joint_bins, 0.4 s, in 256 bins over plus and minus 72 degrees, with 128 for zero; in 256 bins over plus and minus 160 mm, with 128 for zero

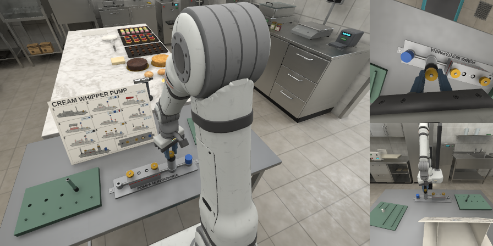R joints -1 13 131 0 35 -21, 437 7 126, 0 0 -100, -37 93 0, 28. Torso joints 578. Base. Camera 1 119 715, 68 -27 -68, -37 -93 0

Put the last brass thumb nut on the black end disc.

128 130 128 128 126 128 47 128 128 128 128
